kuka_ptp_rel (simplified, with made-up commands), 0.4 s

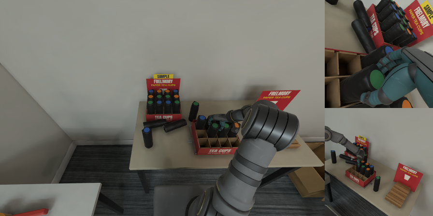R joints 32 31 -3 101 51 52 -114, 471 -157 926, 1 -1 -100, 71 70 0, 51, tips 13 7 105, 18 71 105, 3 71 106. Torso joints 567. Base. Camera 21 156 1541, 70 -1 -71, -2 -100 0

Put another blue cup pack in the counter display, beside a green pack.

PTP_REL {A1 -4.60, A2 -10.52, A3 0.89, A4 3.57, A5 -3.86, A6 2.18, A7 8.89}
GRIP(51.7)
